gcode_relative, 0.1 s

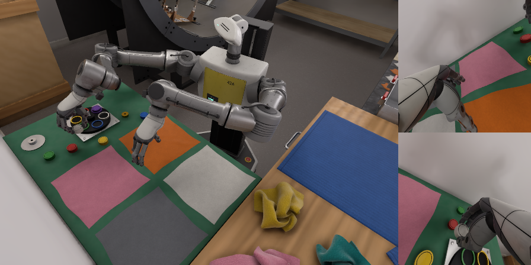R 688 -363 915, 1 -1 -100, 89 -45 1, 29, tips 15 27 134, 27 72 136, 7 74 135, -11 46 60. L 624 -72 905, 0 0 -100, -100 0 0, 104, tips 9 10 133, 25 -112 135, 7 -113 135, -11 -113 131. Base. Camera 1041 351 1593, -62 -32 -71, -50 86 6

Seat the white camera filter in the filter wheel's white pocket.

T1 G91 G1 X-17.1 Y-2.7 Z0.3 A-0.1 B0.1 C4.1 S14.9
